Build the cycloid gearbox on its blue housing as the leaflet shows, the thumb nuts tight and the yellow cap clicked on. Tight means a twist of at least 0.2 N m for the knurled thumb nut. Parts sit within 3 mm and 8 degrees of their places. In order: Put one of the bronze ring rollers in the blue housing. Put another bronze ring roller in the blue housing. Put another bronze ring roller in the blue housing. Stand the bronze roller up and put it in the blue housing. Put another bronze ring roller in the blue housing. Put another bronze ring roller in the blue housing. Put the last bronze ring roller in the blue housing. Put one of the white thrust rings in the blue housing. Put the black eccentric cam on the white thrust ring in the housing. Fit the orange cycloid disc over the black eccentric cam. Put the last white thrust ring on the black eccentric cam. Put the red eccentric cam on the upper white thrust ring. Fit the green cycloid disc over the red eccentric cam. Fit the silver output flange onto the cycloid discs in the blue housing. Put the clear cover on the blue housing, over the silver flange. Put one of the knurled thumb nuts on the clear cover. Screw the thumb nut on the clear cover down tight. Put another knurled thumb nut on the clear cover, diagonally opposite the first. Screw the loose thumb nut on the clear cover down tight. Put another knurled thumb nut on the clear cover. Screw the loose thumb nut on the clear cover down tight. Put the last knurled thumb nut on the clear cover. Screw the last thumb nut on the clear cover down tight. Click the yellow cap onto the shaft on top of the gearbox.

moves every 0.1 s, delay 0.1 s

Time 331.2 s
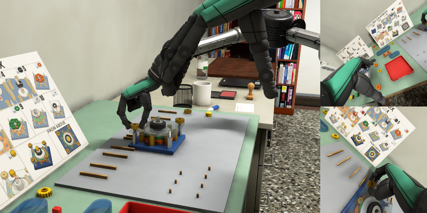C515 R484577487498600498401498511019t514529624i524563625m506562625r490543556l478542551e584515524 L518520358500600500598500479096t515512623i521394624m504394625r487393622l472396602e572522292

R501501499501535497500t502514496i498491497m501496498
R501501499501543498500t502511497
R501500499501545499500
R501500499501545500500t503511497
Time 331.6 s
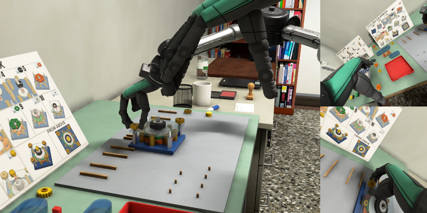C515 R484578487501600499417501556019t513530624i523564625m507564625r490543556l478542551e578513518 L518520358500600500598500479096t515512623i521394624m504394625r487393622l472396602e572522292

R500500500501544500500t504512496
R500500500501544499500t504514496m499494498e474502463
R500500499500544499500t503511497i499493498m499496499
R500500499500544500500t500504500i500498500m500499500
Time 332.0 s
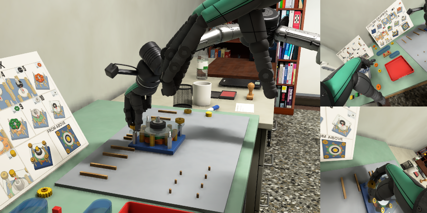C515 R484578487501600499468501595019t514529624i523563625m507563625r490543556l478542551e567513505 L518520358500600500598500479096t515512623i521394624m504394625r487393622l472396602e572522292

R501500500500541500500t499500500i500501500m501501500
R501500500501526499500t500499500i500502500m501502500
R501501499501510499500t501499500i500502500m500502500
Rt501498500i500503500m500503500
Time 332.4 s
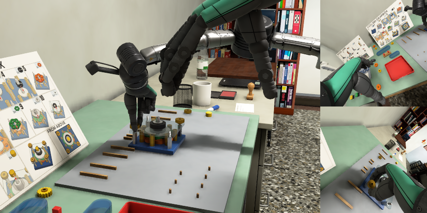C515 R484578487501600499515501599023t513527624i524565625m507565625r490543556l478542551e559517491 L518520358500600500598500479096t515512623i521394624m504394625r487393622l472396602e572522292

Rt501497500i500503500m500504500
Rt500497500m500502500
Rt501498500m500501500r500500503l500499501
R499499501500488500500t501500500r500499504l500498505
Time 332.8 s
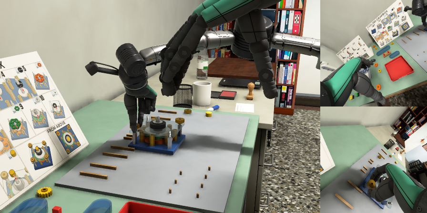C515 R484578487501600499515500599029t513524625i524568625m507568625r490543556l478542551e559517490 L518520358500600500598500479096t515512623i521394624m504394625r487393622l472396602e572522292

R499499501500466500500m499501500r500498507l500498504
R500499501499450500500r500499504l501499506
R502499500499444500500r500500503
R502499500499443501500r500500502l501500504
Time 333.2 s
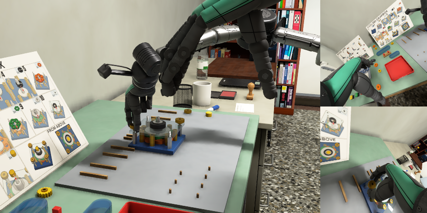C515 R484578487502600500463501593029t514525624i524569625m506569625r490541562l478539556e565513501 L518520358500600500598500479096t515512623i521394624m504394625r487393622l472396602e572522292

R501500500499443501500r500500502l500500502
R500500500500444500500t501506500i500495500m500495500r500498503l500500502e532502535
R500499500500446500500
R500498500499456501500i500495500
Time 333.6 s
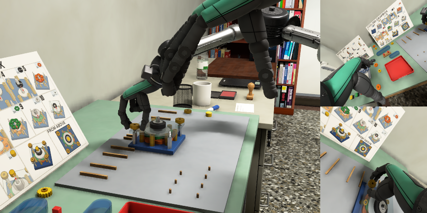C515 R484578487502600501407501536025t515527625i524567626m506567625r490541565l478539559e578513518 L518520359500600500598500479096t515512623i521394624m504394625r487393622l472396602e572522292

R500499501499477501500t500505499i500497499m500498499
R500499500499493501500t501518494i498490497m500492497r500501498l501500498
Rt503529488i498484494m500487494r500500497
R500499500t502527489i498485495l501500497
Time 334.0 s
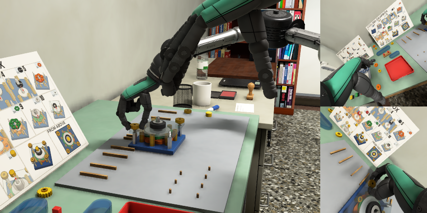C515 R484578487500600500400500506019t515531624i524565625m506564625r490540565l479539559e584515523 L518520358500600500598500479096t515512623i521394624m504394625r487393622l472396602e572522292

R500499500500511500500t502526490i498485495r500500497l501500497
R500500499500532499500t502525490m499488495r500500497
R500500500500549500500t502523492i497487496m499489496l500500498
R500499500500555500500t503521492i497488496m499490496r500500497l500500498
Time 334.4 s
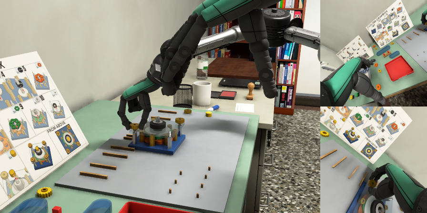C515 R484578487501600499407501536017t514532624i525564625m506564625r490540561l479539556e581514521 L518520359500600500598500479096t515512623i521394624m504394625r487393622l472396602e572522292

R500499500501557500500t503519494i498489497m500491497l500500498
R500500501501557500500t503517494i498490497m500492497r500501497l500501498
R500500501501557500500t501510497i499494498m500496498r500500499l500500499
R500500501500557499500t500502500i499500500m499500500r500500501l500500501
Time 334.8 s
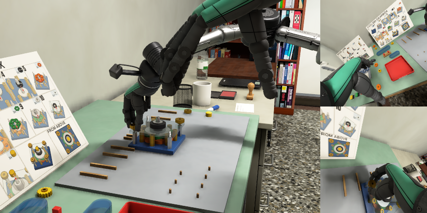C515 R484578487500600499462501593018t515531624i524564625m506563625r490540559l479540553e569513507 L518520358500600500598500479096t515512623i521394624m504394625r487393622l472396602e572522292

R501500500500546499500t500501500i500502500m500501500
R501500500501523499500t500500499i500503500m500502500
R501500501501495499500t500499499i500503500m500503500r500500501
R501499502500468500500t500498500i500502500m500503500
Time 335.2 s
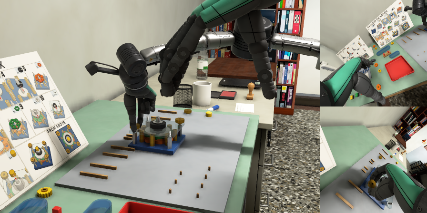C515 R484578487501600499512501599022t514528624i524566625m506565625r490540560l478540554e559518492 L518520358500600500598500479096t515512623i521394624m504394625r487393622l472396602e572522292

R501499501500451500500t500498500i500502500m500503500
R501499500500445500500t500499500i500501500m500501500
R501500500500444500500
R501500499499443500500t500499500r500500502l500500501
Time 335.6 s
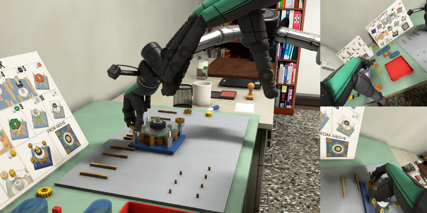C515 R484578487501600500446501584027t514526624i524569625m506568625r490540560l478540555e568514506 L518520359500600500598500479096t515512623i521394624m504394625r487393622l472396602e572522292

R500499499499444500500t501504500i500495500m501497501r500500506l501499505
R500499500499445501500m501496501e528506529
R501499500499455501500i500495500
R501499500499476501500t500503499i499498499m500499499l500500501
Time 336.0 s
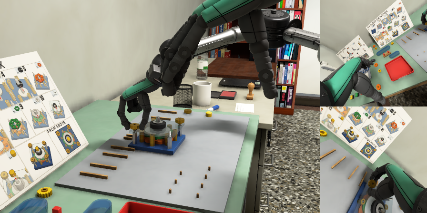C515 R484578487501600500401501515022t515529624i524566626m506565626r490540566l479539559e583515523 L518520359500600500598500479096t515512623i521394624m504394625r487393622l472396602e572522292

R500499499499501501500t501518494i498490497m499492496r500501498l500501498
R500499499500528500500t503531487i497484494m499485493r500500497l500500497e490499491
R500499499500547500500t504535484i497482493m499483492
R500499500500555501500i497482493r500500497l501500497
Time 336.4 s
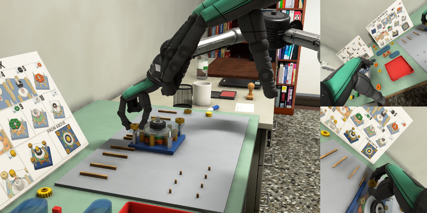C515 R484578487502600499406502535018t514532623i524564625m506564624r490540564l479539557e582516522 L518520358500600500598500479096t515512623i521394624m504394625r487393622l472396602e572522292

R500499500501556501500t505533485i497481493r500500497
R499498501501556500500t504531487i498482494m500485494l501501498
R500498501501556499500t503520493i499489497m500491497l500500499
R500498501501557499500t501504499i499499500m500499500r500500501l500500501
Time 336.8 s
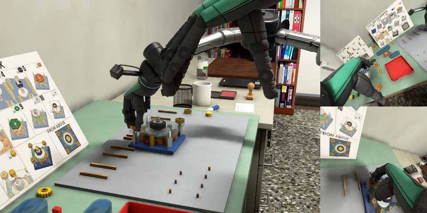C515 R484578487500600499461501592017t514531624i524563625m505563624r491540561l479540555e569515508 L518520358500600500598500479096t515512623i521394624m504394625r487393622l472396602e572522292

R500499501501548500500t501500500i499502500m500501500r500500502
R501499500500525500500t501500500i499503500m500502500
R501499501500498500500t501500499i500503499m500502499
R501499501500470500500t501499500i500503500m500503500
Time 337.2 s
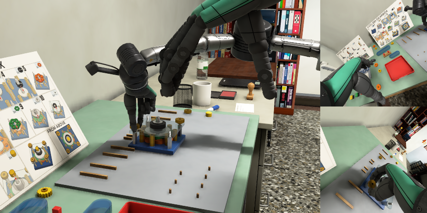C515 R484578487500600499512501599022t514528624i524566625m505565625r491540563l479539556e560519492 L518520358500600500598500479096t515512623i521394624m504394625r487393622l472396602e572522292

R500499501500452500500t500499499m500502500e523484542
R501499501500445500500t500500499i500500501
R501500500500444500500i500499500
R501500499500444500500
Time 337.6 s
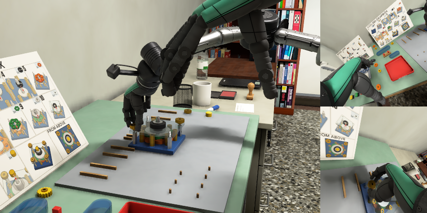C515 R484578487501600499447501585026t515527623i524568625m505567625r491540563l479539556e568515507 L518520358500600500598500479096t515512623i521394624m504394625r487393622l472396602e572522292

R501500499500444500500t500497501i500496500m501497501r499500503l500500504
R501499500499445500500i500496500
R500499501499452501500i500496500m501496500
R500499500499472502500t501506499i499498499m500498498
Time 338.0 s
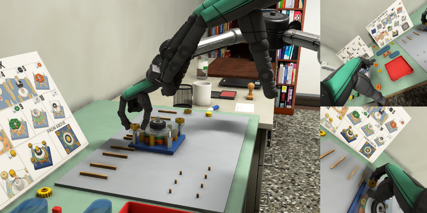C515 R484578487502600500403502523026t514524624i524566626m506565626r490540565l479539559e581516521 L518520359500600500598500479096t515512623i521394624m504394625r487393622l472396602e572522292

Rt502521495i498491497m500492496r500501498l500500498
Rt504535487i497484494m499486493r500500497
Rt505538482i497480492m499482491l501500497
R500498499500506500500r500500497l501501497
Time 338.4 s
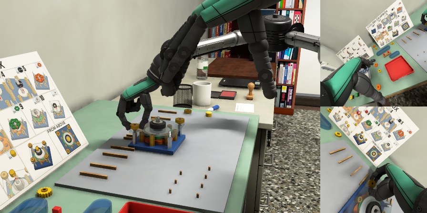C515 R484578487500600500400500507018t514531623i523565625m506563624r490540564l479539558e584518524 L518520358500600500598500479096t515512623i521394624m504394625r487393622l472396602e572522292

R500499498500525500500t506536482i497477491m499481491r500500497e490491490
R500499498500544500500t506534484i498478492m499483492l500500498
R500499498500554500500t506531487i498479493m500485494r500500497l500500498
R499499499500556500500t505527489i498483494m502490496l500500498
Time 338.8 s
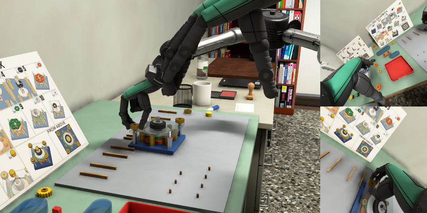C515 R484578487501600499413501549015t513532623i524564625m503559623r490540561l479540555e580516520 L518520359500600500598500479096t515512623i521394624m504394625r487393622l472396602e572522292

R499499499501556500500t505523491i496486495m502493497r500501497l500501498
R499499499501557500500t504515495i498491497m501496498l500500499
R498499499501557499500t501505499i500498500m499498500r500500501l500500501
R498499499501551499500t500501500i501501500m499500500
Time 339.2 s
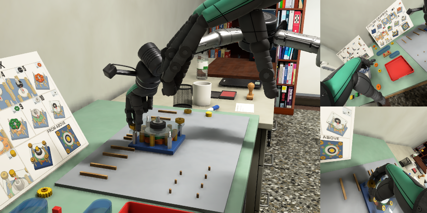C515 R484578487500600499476501597017t513530623i525564625m505560624r490541558l478541553e567516505 L518520358500600500598500479096t515512623i521394624m504394625r487393622l472396602e572522292

R499499499501531500500t501500500i500502500m499501500
R500500500500505500500t502500500i500503500m500501499
R500500501500476500500t502499499i500503500m500501499
R500499501500455500500t501497499i500504500m499503499e521484539
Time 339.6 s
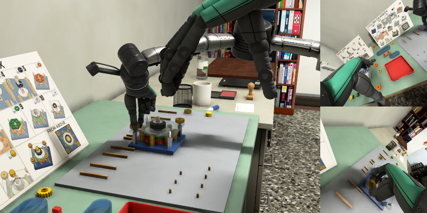C515 R484578487501600499506501600021t512528624i525566625m504562624r490540560l478540554e560519493 L518520358500600500598500479096t515512623i521394624m504394625r487393622l472396602e571522292

R500499501500446501500t501497499i500502500m499503500
R500499500499445500500
R501500500500445500500t501499501m501502501r500500502l500500502
R501499500500445500500t502501502i499497500m503500502r500500506l501499505
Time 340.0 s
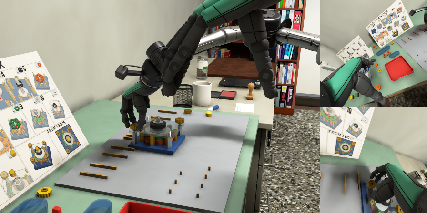C515 R484578487502600500434501575027t513525623i525569625m503565624r490540560l478540554e571514510 L518520358500600500598500479096t515512623i521394624m504394625r487393622l472396602e572522292

R500499500499446500500i499495500m503498501r500500506
R500499501499450501500t501503501i499495500m502497501
R500499501499470501500t500505500i499496500m501501500
R500500500499494501500t500505499i499498499m500498499
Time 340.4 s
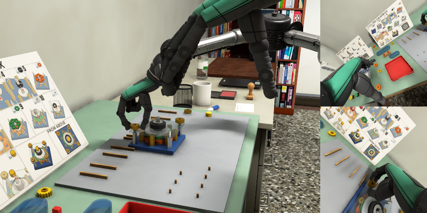C515 R484578487501600501401500511024t515527625i524566626m506565626r490540566l479539559e582517523 L518520359500600500598500479096t515512623i521394624m504394625r487393622l472396602e572522292

R500500499499521500500t501515496i498492498m499493497r500500498l500500499e492493492
R500500499499541500500t503524491i498487496m499488495r500500497l500500497
R500499500500552500500t505529488i498484494m499485493
R500499500501556500500t505527489m500486494r500500497
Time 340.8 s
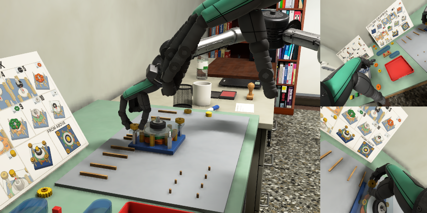C515 R484578487501600499411501546018t514531624i524565625m506564625r490540564l479539557e580515520 L518520358500600500598500479096t515512623i521394624m504394625r487393622l472396602e572522292

R499499500501557500500t505527489i498484494m500486494r500500497l501501498
R499499500501557500500t504522492i498487496m500489496r500500498
R499499500500556500500t502509498i499496499m499496499r500500501l500500499
R500499500500554500500t501500500i500501500m499501500l500499501
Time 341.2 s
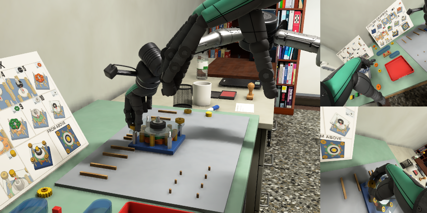C515 R484578487500600499472501596018t513530624i524563625m506563624r490540561l479540555e567516505 L518520358500600500598500479096t515512623i521394624m504394625r487393622l472396602e572522292

R500499500501535499500t501500500i500502501m500502500
R500499500501511499500t501500499i500503500m500502499
R500499501500482500500t501499500i500503500m500502500
R500499501500458500500i500503500m500502500e521483538
